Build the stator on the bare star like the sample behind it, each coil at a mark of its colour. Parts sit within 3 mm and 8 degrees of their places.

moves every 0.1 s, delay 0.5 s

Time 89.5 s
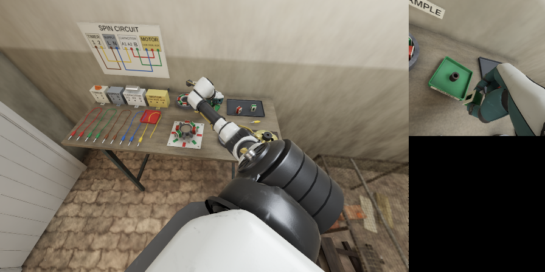C552 R507648414500600501559500581011t515528624i515563625m507544565r490541557l479540552e531609321 E451552

R449502480500508500500
R460509480500506500500
R476514483500504500500
R492517488
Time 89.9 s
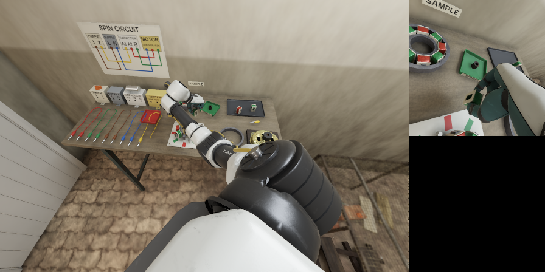C552 R483648407500600500571500571012t515528624i515563625m507545563r490542556l478541551e506610318 E451552

R502513493
R503506496
R501499498
hold
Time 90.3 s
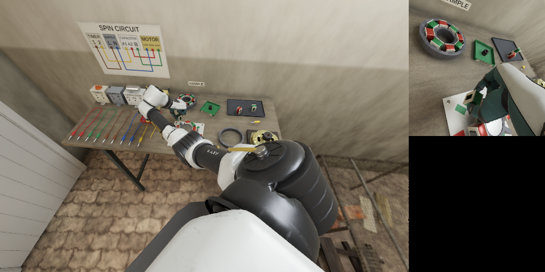C552 R463651399500600500578500563011t515528624i515563625m507545562r490543556l478541551e488605315 E451552

R500498498500501500500
hold
hold
R502498498
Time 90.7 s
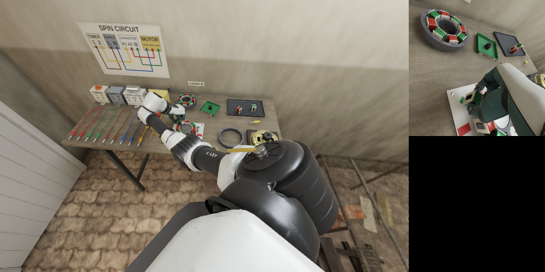C552 R462656397500600500578500562011t515528624i515563625m507545562r490543556l478541551e486606312 E451552

R503498498500499499500
R503498497
R503498496
R504498494
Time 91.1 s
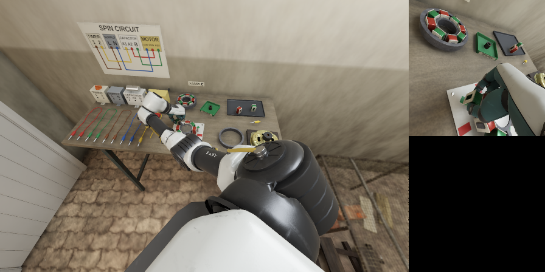C552 R462656397500600500579500562011t515528624i515563625m507545562r490543556l478541551e487606312 E451552

R504497493
R505497492
R505498492
hold
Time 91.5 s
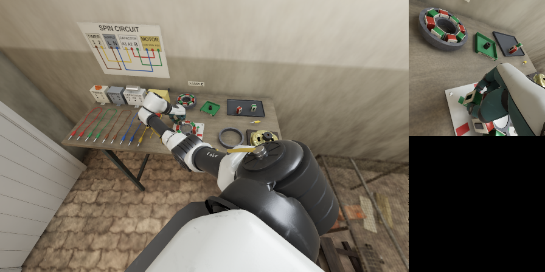C552 R463656396501600500578499562011t515528624i515563625m507545562r490543556l478541551e487606312 E451552

R501497497
hold
hold
Rt501511497i502489497
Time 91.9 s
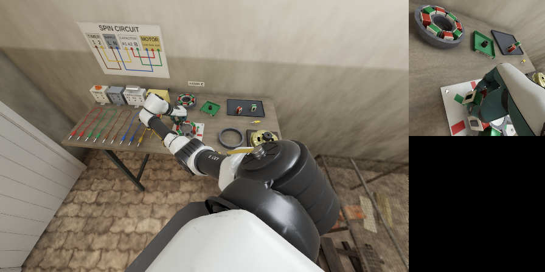C552 R465656393501600500578499562011t515528624i515564625m507545562r490543556l478541551e489609310 E451552

Rt500504499i500496499
Rt500499500i500501500
R500498499t500497500i500503500
Rt500495500i500505500
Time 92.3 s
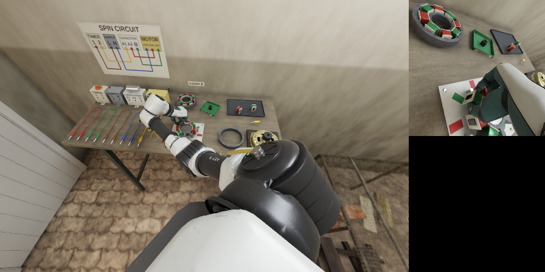C552 R466656393501600500578499562011t515528624i515564625m507545562r490543556l478541551e490611309 E451552

Rt500495500i500506500m500499505r500498504l500499502
Rt500498500i500504500m500499506r500499503l501498505
Ri500501500m499500507r500498506l500499504
Rm499500506r500500504
Rm500500505r500500504l500500502
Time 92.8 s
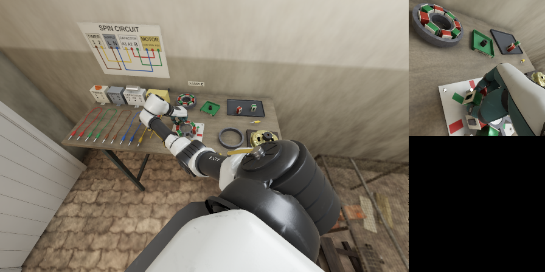C552 R466656393501600500578499562015t515526624i515566626m507545562r490543556l478541551e490611309 E451552

R500498499r500500502
R495500504m500500502r500500502l501500502
R491501509t500505500i500494500r500499503l501499503
R492501507r500499502
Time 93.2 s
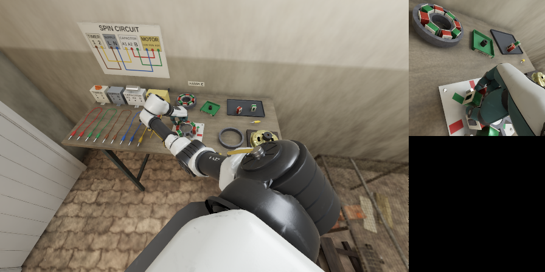C552 R466656393501600500578499562020t515522624i515571626m507544569r490541560l478540555e490611309 E451552

R496500503t500505500i500494500
R500499499t500505500i500495500
Rt500504500
R503498495t500501499i500497499
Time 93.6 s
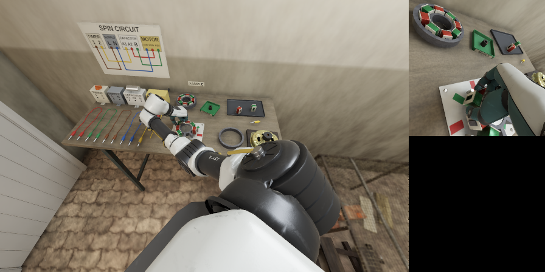C552 R464657395501600500578499562020t515523624i515571626m506544574r490541564l478540558e488608311 E451552

R504498494t500506498i501492498m500500499r500500499l500501499
R505499493t500502499i500497499m499500500r500500499
R504498494t500506499i501495499m500500498r500500498l500500499
R503498496t500508498i501493497m500500497r500500497l501500497
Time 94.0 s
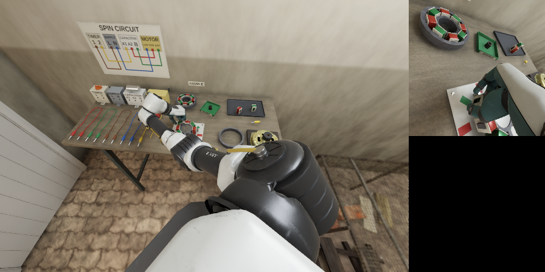C552 R463657396501600500578499562010t515528624i515564626m506543574r490540566l479539560e487606312 E451552

R501496498t500508498i501492497r500500498l501500498
R500485502501501501500t500501500i500500499m500500499
R503474507502502501500t500493501i499510502m500500502r500500502l500500502
R521475512503504502500t499485502i498519503
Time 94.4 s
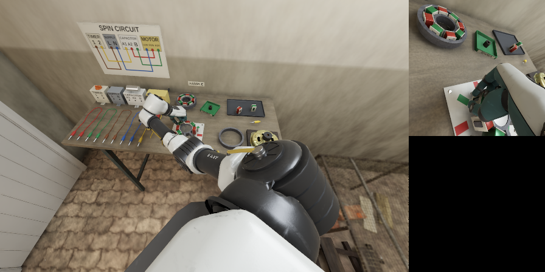C552 R464658395501600500578499562002t515533623i516557624m506544574r490540565l479539559e488608311 E451552

R542485514504506503500t499486502m500500502r500500502
R556494514506508504500m500500502r500500502l500500501
R559499513508510505500r500500501
R560501512509511505500
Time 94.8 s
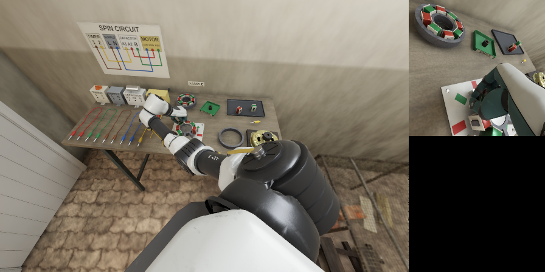C552 R465656394500600500579500562000t516538622i517552622m506544571r490540563l479539557e489609310 E451552

R558501512509511505500i500501500
R558501512510512505500
R559501513510512505500
R558502512511512504500
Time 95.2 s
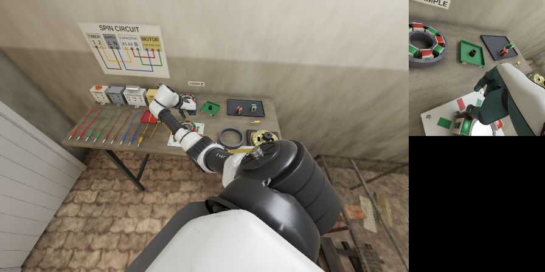C552 R480649401496600507583499555018t515524624i515570625m506544574r490540566l479539559e501612314 E451552

R558502512511512503500
R558502512511512503500
R559501513511513503500
R558501512511512502500
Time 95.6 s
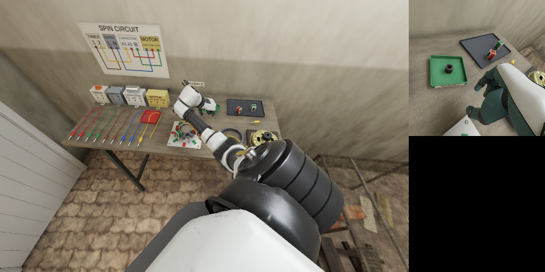C552 R504650407491597522592500540020t515523625i515571625m506544574r490540566l479539559e524615315 E451552

R558501513510511501500
R556502512509510501500
R555502512509510500500
R548501510507508500500
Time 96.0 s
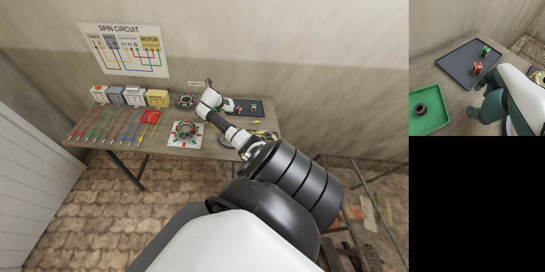C552 R529652413491592538597500523020t515523625i515571625m506544574r490540566l479539559e545611316 E451552

R541500509505506500500
R531499507504504500500
R523499504
R512499501501501499500
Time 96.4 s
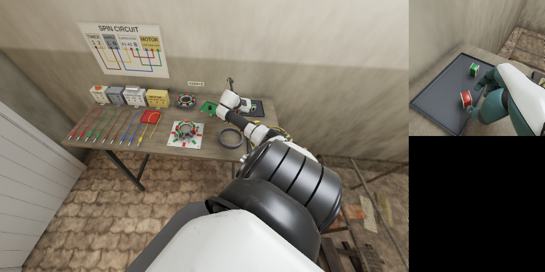C552 R554653420496585553600500507020t515523625i515571625m506544574r490540566l479539559e558604317 E451552

hold
R499498499
hold
R499499499
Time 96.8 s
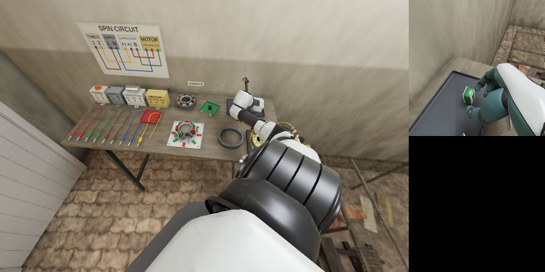C552 R572654424501580560600501497020t515523625i515571625m506544574r490540566l479539559e561600318 E451552

R498506502500499500500
R498512505t501502500
R498513505t501506499i500496499m500500499r500500499
R498511504t501505500i500496500m500500499r499500500
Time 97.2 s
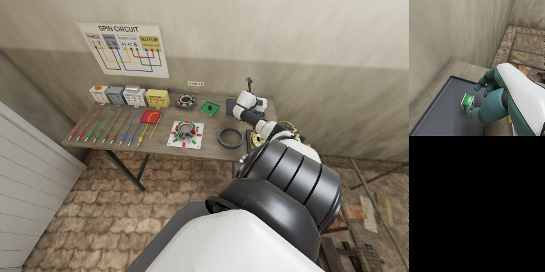C552 R576654425502580560600500497020t515523625i515571625m506544574r490540566l479539559e561600318 E451552

R498506502t500504500i500490500m499500500
R499502500t499503500m500500501r500500501
Rt499500500i500501500
Rt500506499i500498499m500500499r500500499
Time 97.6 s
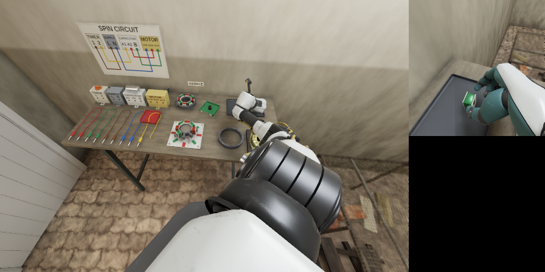C552 R576657427501580560600500497020t515523625i515571625m506544574r490540566l479539559e557602319 E451552

Rt501512497i501492497m500500497r500500497l500500497
R499495498t501515496i502487496l501500497
R499484498t501513496m500500497r500500497
R499472497500499500500t501514496i502487496m500500497r500500497l501501498
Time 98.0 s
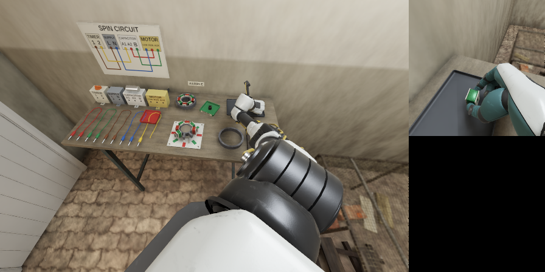C552 R576661428502580560600500497012t515527625i515565626m506543574r490540566l479539559e551603321 E451552

R492469492500498500500m500500497l501500498
R483473486500496500500m500500497r500500497l500500498
R474482479500495500500
R467490474500494500500m500500497r500501497l500500498
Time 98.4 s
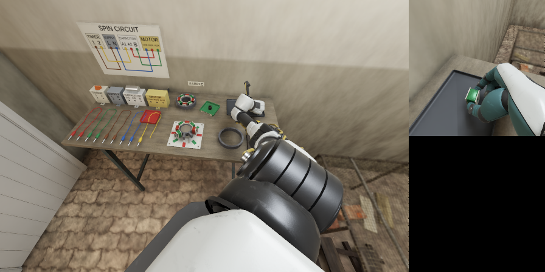C552 R575661428501580560600500497010t515529624i515565625m506544572r490540564l479539557e551603321 E451552

R461496469500492500500
R456498467500491500500m500500497r500501498l500501498
R454499464499490500500
R453499464499489501500
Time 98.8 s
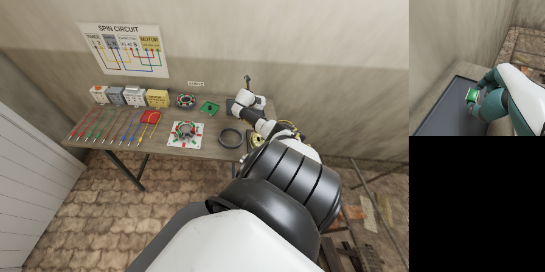C552 R572651426500580560600500500010t515529624i516565625m506544568r490540561l479540555e563598318 E451552

R453499464500488501500t502513496m500501499r500501499l500501499
R453498464500487500500
R452499464500487500500
R452499464500488500500r499501499
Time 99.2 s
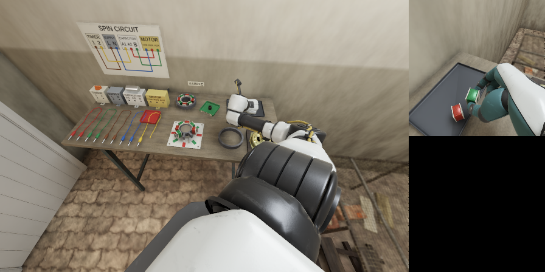C552 R556649414494580560599499511010t515529624i516565625m506544565r490541558l479540552e573594313 E451552

R452499465500488500500
R452498465500488500500
R453498465500488500500
R453499465500489500500
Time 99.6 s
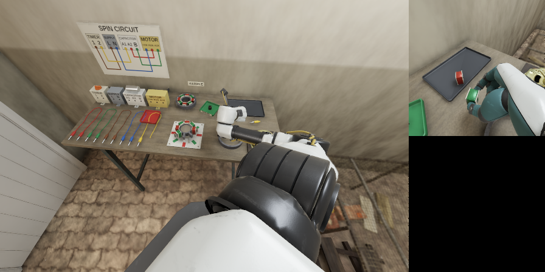C552 R536648398483580558596500528011t515529624i516565625m506545563r490542557l478541551e575599306 E451552

R453500466500490501500
R455501468500491501500
R460506475500493500500
R467512484500494500500
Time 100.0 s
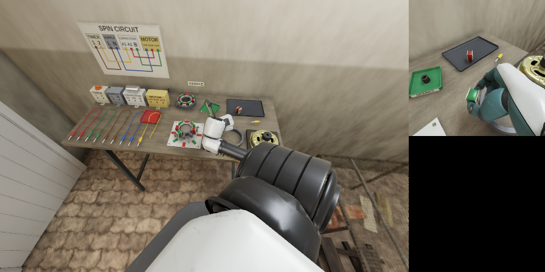C552 R516648383474580554590500544011t516529624i515565625m506545563r490542556l478542551e565615293 E451552

R479517495
R490517502
R496511503
hold
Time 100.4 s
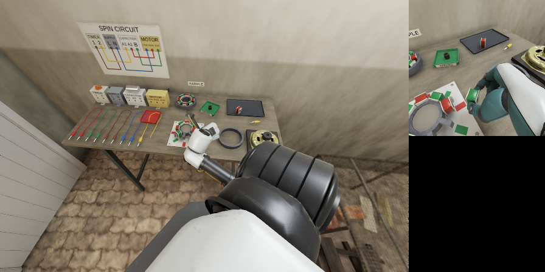C552 R496649369466580549582500557011t516529624i515565625m506545563r490542556l478542551e546629275 E451552

hold
hold
R498499500501500500500
R497500502
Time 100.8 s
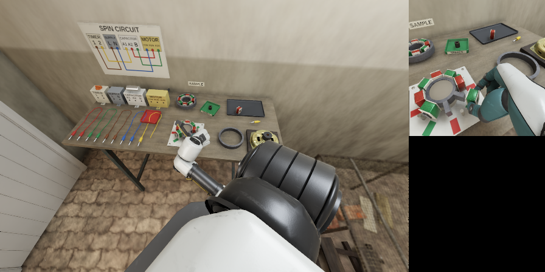C552 R487655366463580547579500561011t516529624i515565625m506545563r490542556l478542551e537632268 E451552

R497499503501500499500
R497498503
R496499504
R495499505
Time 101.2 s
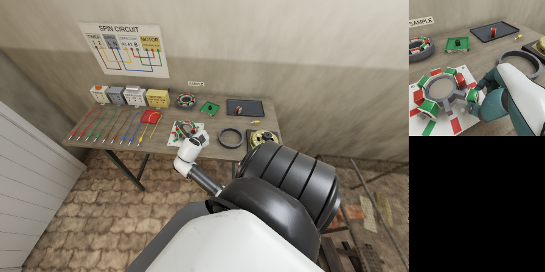C552 R486656366463580547579500561011t516529624i515565625m506545563r490542556l478542551e536632268 E451552

R494498505
R494498505
R496498503
R498498501
